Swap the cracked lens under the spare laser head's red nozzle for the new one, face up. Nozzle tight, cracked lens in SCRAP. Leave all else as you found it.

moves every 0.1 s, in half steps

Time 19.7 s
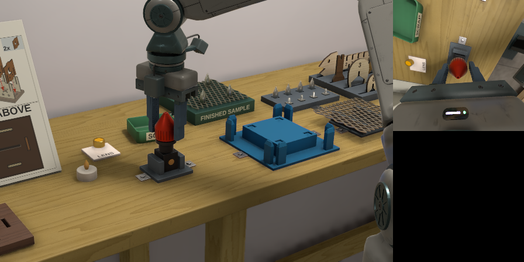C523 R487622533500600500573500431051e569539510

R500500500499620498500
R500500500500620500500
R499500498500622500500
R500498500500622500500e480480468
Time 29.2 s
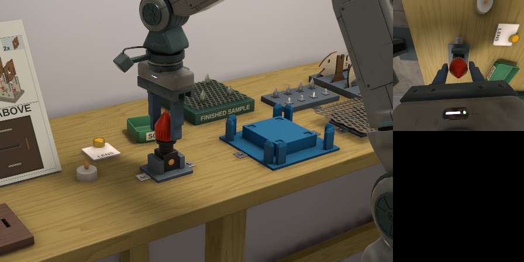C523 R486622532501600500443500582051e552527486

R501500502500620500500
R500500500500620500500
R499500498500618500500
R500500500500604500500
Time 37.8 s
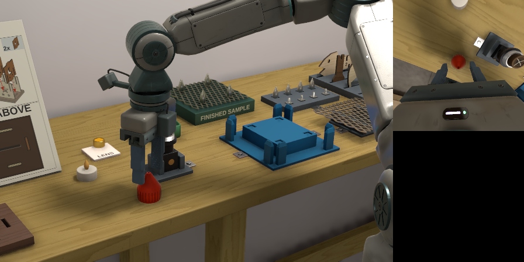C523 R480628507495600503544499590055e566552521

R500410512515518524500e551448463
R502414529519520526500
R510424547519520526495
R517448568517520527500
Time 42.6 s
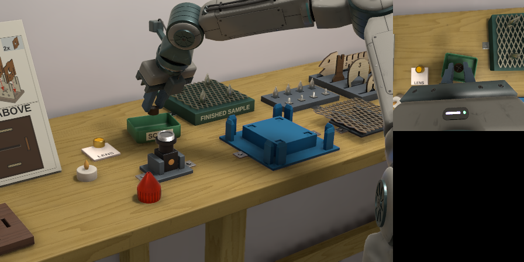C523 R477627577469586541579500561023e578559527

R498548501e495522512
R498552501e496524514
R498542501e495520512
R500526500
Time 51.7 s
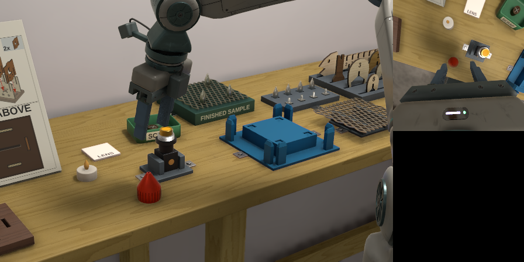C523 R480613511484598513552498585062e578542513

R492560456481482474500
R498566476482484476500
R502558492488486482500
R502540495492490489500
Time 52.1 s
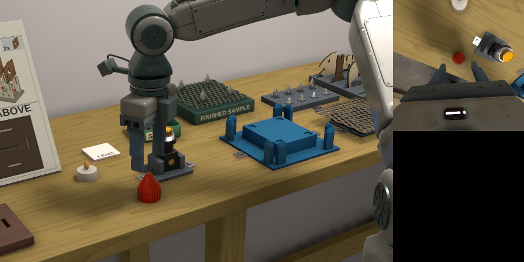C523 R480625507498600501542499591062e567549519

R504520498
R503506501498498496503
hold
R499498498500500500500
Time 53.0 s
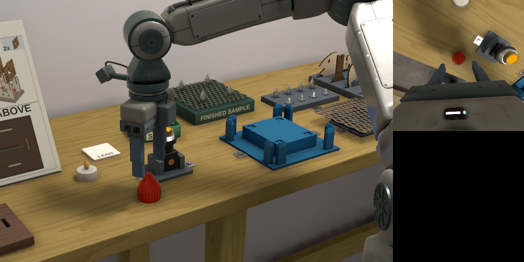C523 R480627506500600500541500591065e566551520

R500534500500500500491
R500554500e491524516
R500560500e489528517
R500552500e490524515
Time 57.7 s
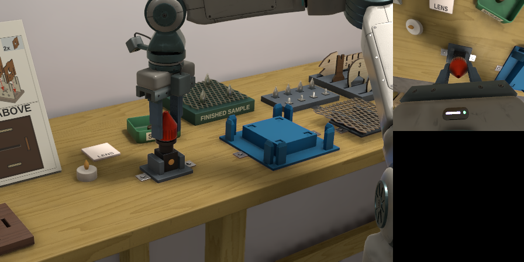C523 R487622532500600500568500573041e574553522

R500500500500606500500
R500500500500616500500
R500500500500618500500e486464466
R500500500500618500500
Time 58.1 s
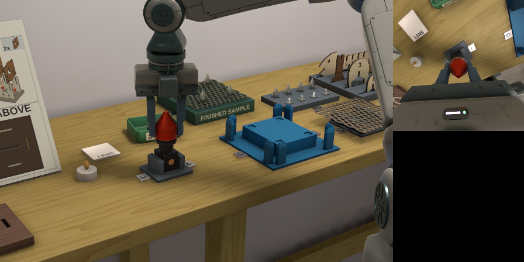C523 R486622532500600500600500505041e571544515

R501500502497618499500
R503500501497618499500
R503500501500618500500
R503500501499618498500e481472465
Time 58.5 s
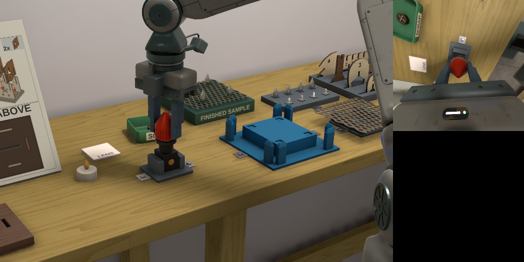C523 R486622532500600501572501431041e567537507

R503500501497618499500
R502500499499618498500
R502500499499618498500
R502500499497618499500e480484472
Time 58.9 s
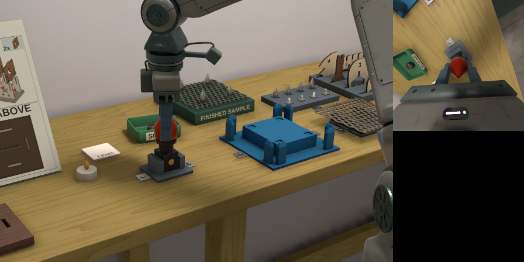C523 R486622533500600501499501400041e563533500

R504500498497618499500
R504500498497618499500
R504500498497618499500
R504500498498618501500
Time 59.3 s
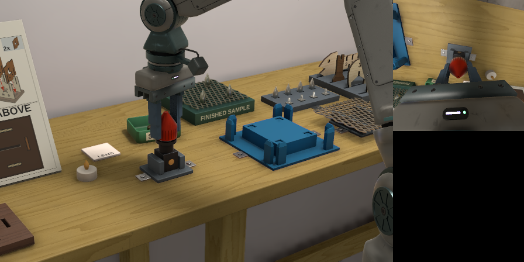C523 R486622533500600501426501432041e558530494

R501502497498618501500e485492481
R501502497498618501500
R501502497498618501500
R501502497498616501500
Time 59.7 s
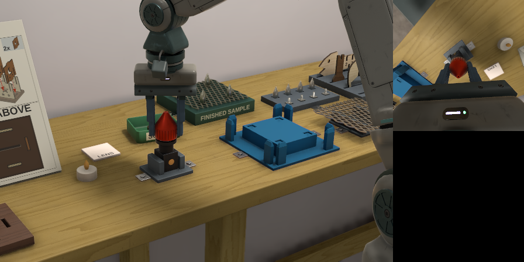C523 R487622533501600501400501508041e555528490

R501502497498616501500
R501502497499618503500
R499502498499618503500
R499502498499618503500e490496485
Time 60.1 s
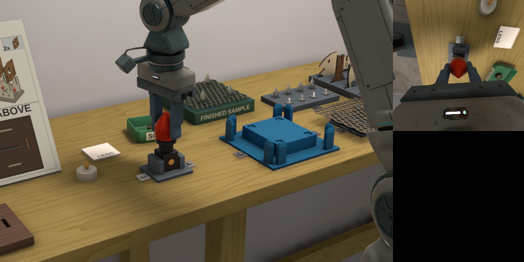C523 R487622533501600500437500578041e551527485

R499502498499618503500
R499502498501618502500
R499502498500614500500
R499502498500600500500
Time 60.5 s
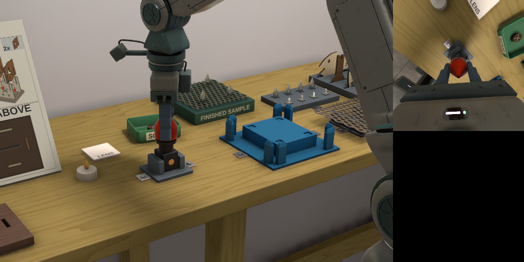C523 R487622532500600500513500599041e548526482

R498502501500580500500
R498502501500552500500
R498502501501528502510
hold
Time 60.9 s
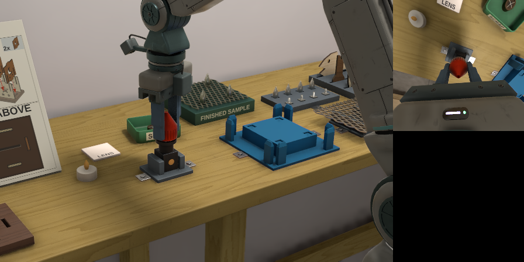C523 R487622532500600500552500586051e546526480

R500500500500502500500
hold
R500500500500492500500
R500500500500460500500
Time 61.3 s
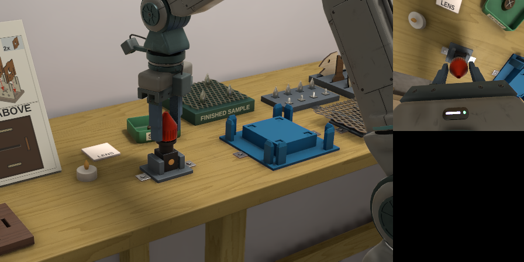C523 R487622532500600500551500586051e547526480

R500500500500424500500e513502516
R500500500500398500500
R501500502500386500500
R500500500500380500500
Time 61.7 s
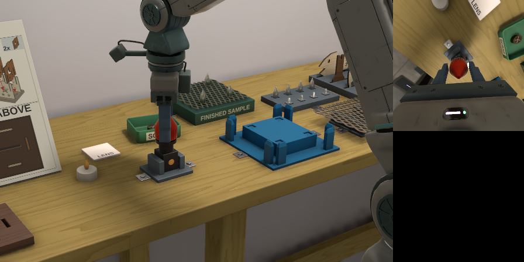C523 R487622532500600500491500600051e549526483

R500500500500378500500
R502500499500378500500e520504521
R502500499500380500500
R500500500500380500500
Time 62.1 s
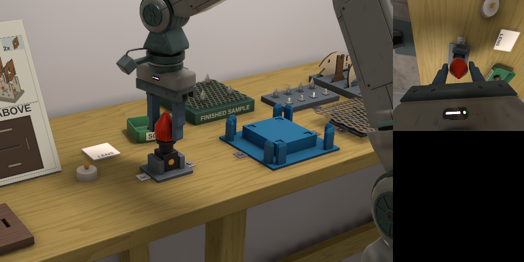C523 R487622532500600500420500560051e553527487

R500500500500380500500
R500500500500380500500
R500500500498380501500e523508526
R500500500498378501500
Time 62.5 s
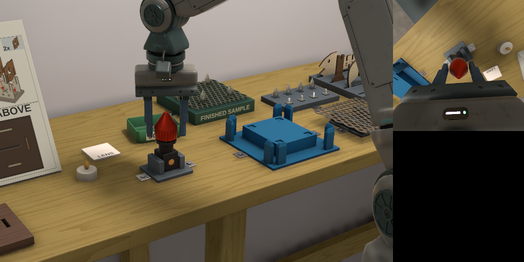C523 R487622532500600500402500481051e556528491

R501500502500378500500
R502500499501380502500
R499500498501380502500e523514531
R500500500500380500500
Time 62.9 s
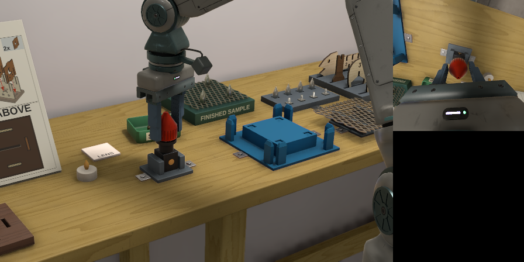C523 R487622532500600500449500414051e560531497

R501500502500380500500
R500500500500380500500
R500500500501378502500e525522537
R500500500500378500500
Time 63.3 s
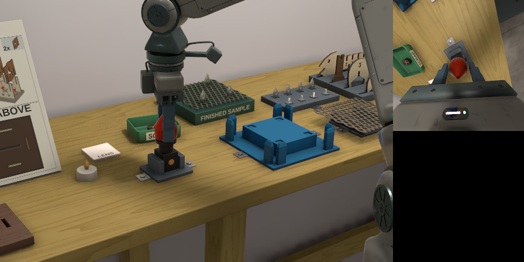C523 R487622532500600500529500404051e565534503

R502500499500380500500
R500500500500380500500e523532538
R500500500501380502500
R501500502501380502500
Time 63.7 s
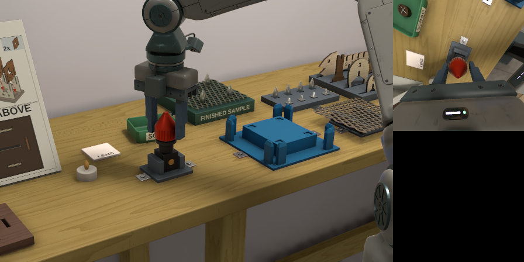C523 R487622533500600500591500458051e569541511

R502500499500380500500
R500502500500378500500e518542541
R500502500500378500500
R500500500501380502500
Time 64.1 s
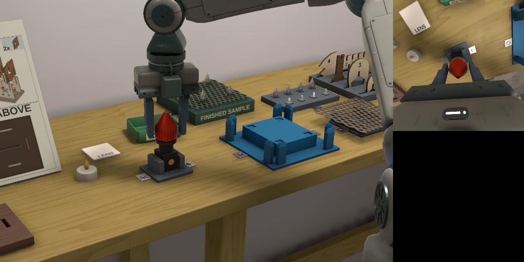C523 R487623533500600500592500539051e573548519

R499500498501382502500e512542534
R500500500500398500500
R501502502500418500500
R500500500500448500500
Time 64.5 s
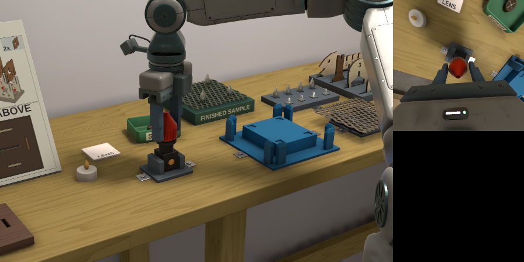C523 R487622533500600500544500590051e574555524

R502500499500472500460
R500500500500488500460
R500500500500496500460
hold
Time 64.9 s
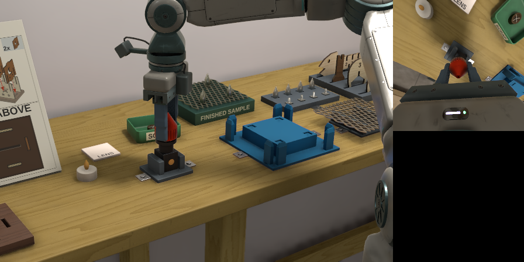C523 R487622532500600500531500595040e574557525

hold
R500500500500540500500e499490494
R500500500500580500500
R500500500500608500500
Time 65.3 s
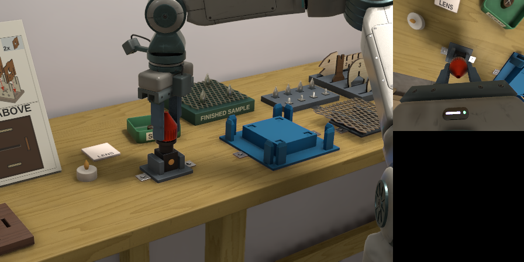C523 R487623532500600500562500579040e574554524

R500500500500616500500
R500500500499620498500e489462467
R500500500499620498500
R501500502499620498500
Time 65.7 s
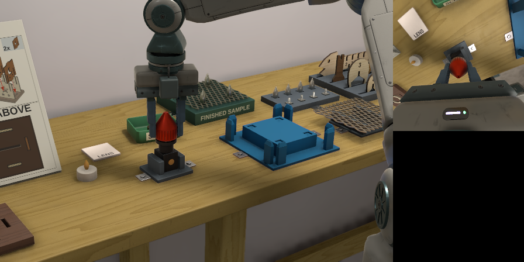C523 R486623532500600500600500508040e572546517

R501500502499622498500
R501500502499622498500e483466464
R503500501497620499500
R503500501497620499500
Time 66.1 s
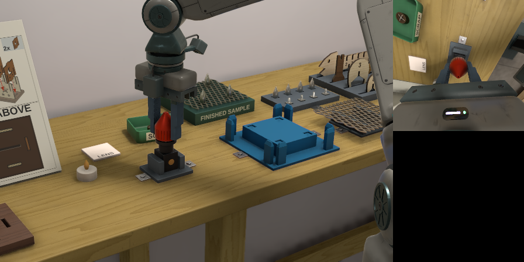C523 R486623532500600501573501431040e568539509

R503500501499622498500
R503500501497622499500e480476468
R503500501497620499500
R502500499497620499500
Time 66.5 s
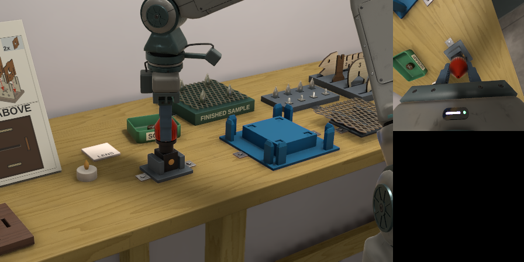C523 R486623533500600501498501400040e563533502

R504500498497620499500
R504500498498622501500e483486473
R504500498498622501500
R504500498498622501500
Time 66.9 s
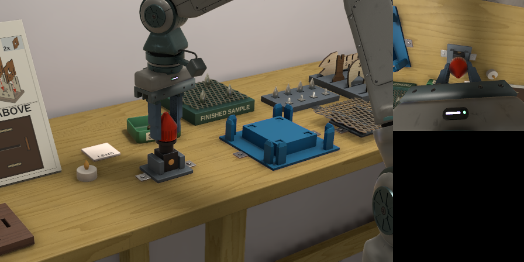C523 R486623533500600501424501435040e559530495

R504500498498620501500
R503500496498620501500
R501500497498620501500
R501500497498620501500e488494482
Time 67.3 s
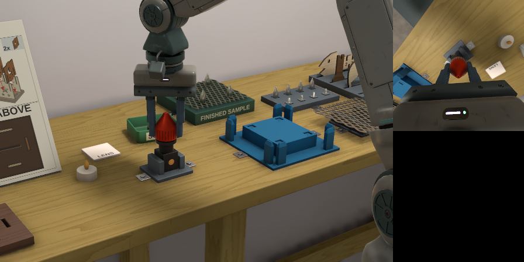C523 R487623533501600500401501513040e554528490

R501500497498620501500
R501500497499620503500
R501500497499622503500
R499500498499622503500
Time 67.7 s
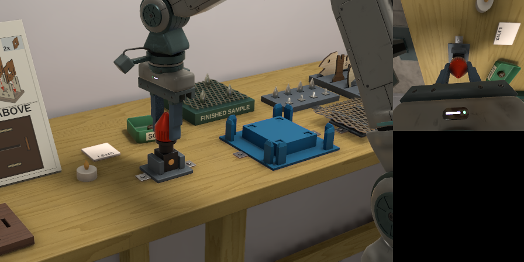C523 R487623533501600500443500582040e551527486

R499500498501620502500
R499500498501620502500e490498485
R499500498500618500500
R497500499500604500500
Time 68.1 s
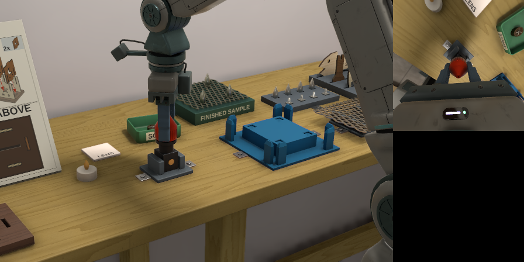C523 R487623532501600500522500598040e549527483

R498500501501582502500
R498500501501552502500
R498500501500526500511
R498500501500510500500
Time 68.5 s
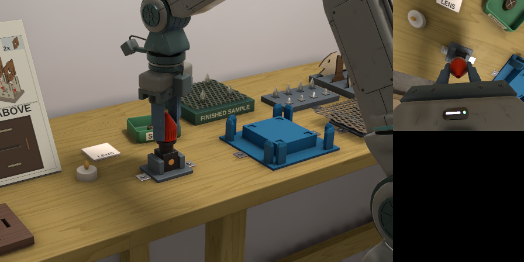C523 R487623532500600500552500586050e547526481

hold
hold
R502500499501492502500
R500500500501462502500
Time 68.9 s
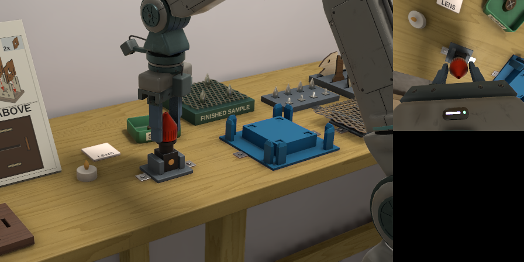C523 R487623532500600500549500587051e547526481

R500500500500424500500
R501500502500396500500
R500500500500384500500
R502500499500382500500
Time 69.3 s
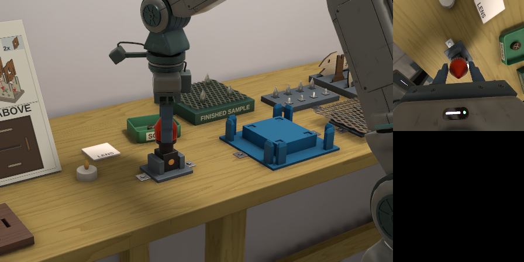C523 R487623532500600500480500598051e549527483

R500500500500380500500e520502523
R500500500500380500500
R501500502501378502500
R500500500500378500500
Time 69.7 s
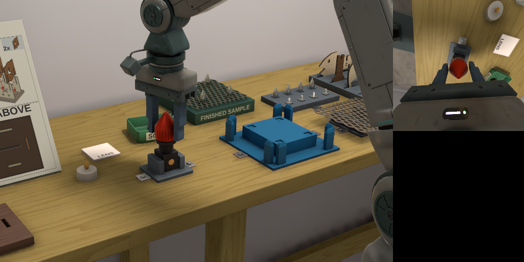C523 R487623533500600500414500551051e552527487

R500500500500380500500
R500500500500380500500e521508525
R502500499500380500500
R502500499500380500500
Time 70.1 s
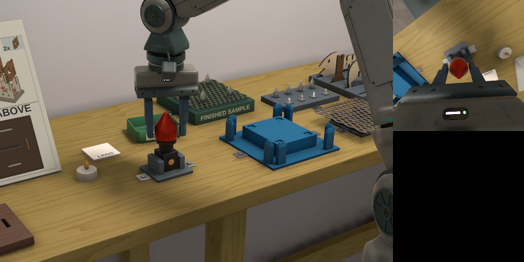C523 R487623533500600500404500471051e556528492

R500500500500380500500
R500500500500378500500
R500500500500378500500e524516532
R500500500500380500500
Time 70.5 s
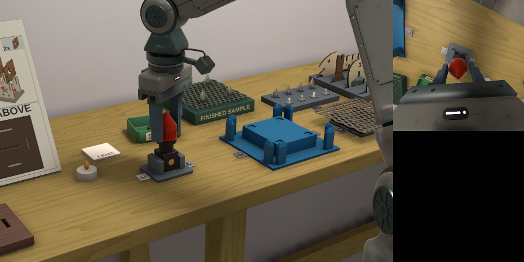C523 R487623532500600500458500409051e560531497

R500500500501380502500
R500500500500380500500
R500500500500380500500e525524537
R501500502500380500500
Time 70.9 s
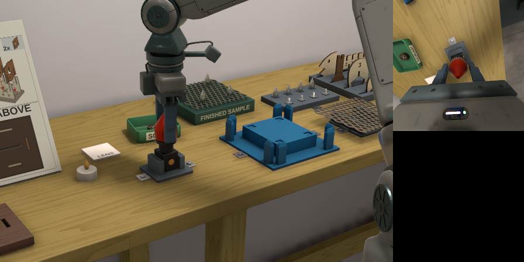C523 R486623532500600500539500408051e564535504

R502500499500378500500
R501500497500378500500
R498502501500380500500e522534540
R501500502500380500500
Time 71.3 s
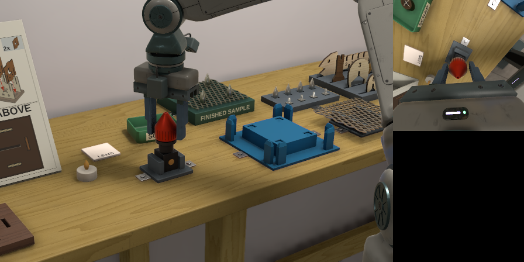C523 R487623533500600500595500467051e569540511

R500500500500380500500
R499500498501380502500
R500500500499380503500e518544541
R503500501498380501500
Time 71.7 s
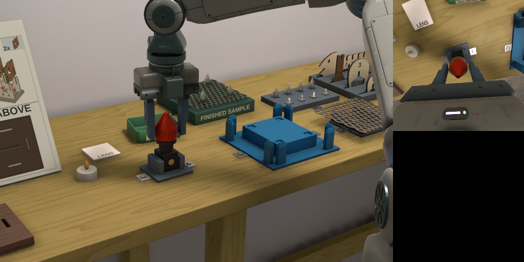C523 R487623532500600500588500548051e573548518

R500500500500382500500
R499502498500396500500
R499500498500416500500e506534524
R501500502500448500500
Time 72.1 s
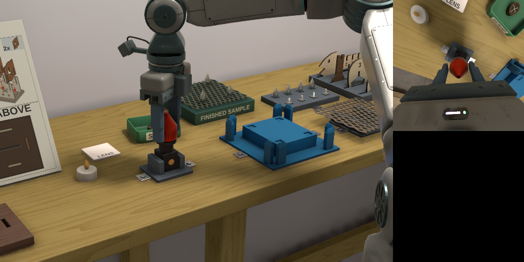C523 R487623532500600500539500592051e574556524

R501500502500474500460
R500500500500490500460
R500500500500496500460
R500500500500498500490
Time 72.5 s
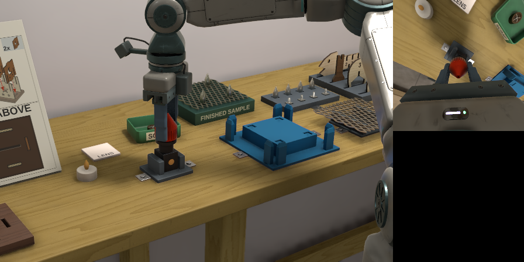C523 R487623532500600500531500595040e574557525

R500500500500500500490
R500500500500500500490
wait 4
R500500500500540500500
R500500500500580500500
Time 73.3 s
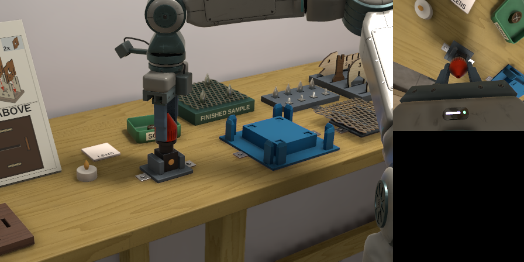C523 R487623532500600500539500592040e574556525

R500502500500608500500e494462472
R500502500500616500500
R500502500500620500500
R500502500499620498500e486460466
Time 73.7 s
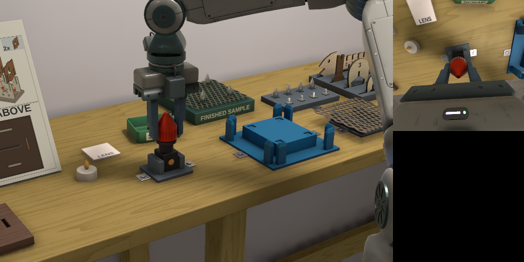C523 R487623532500600500592500538040e572548518

R501502502499620498500
R501502502499622498500
R501502502499622498500e483466464
R503502501499620498500
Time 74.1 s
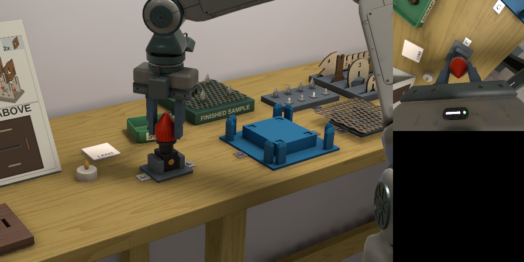C523 R486623532500600500590500457040e569540511

R503502501499620498500
R503502501497622499500
R503502501497622499500e479478466
R502502499497620499500
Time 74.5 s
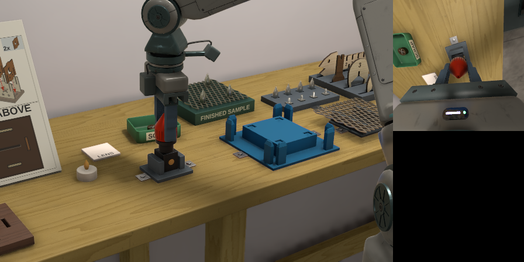C523 R486623532500600501528501404040e564534503

R502502499497620499500
R504502498497622499500e480484472
R504502498497622499500
R504502498497620499500
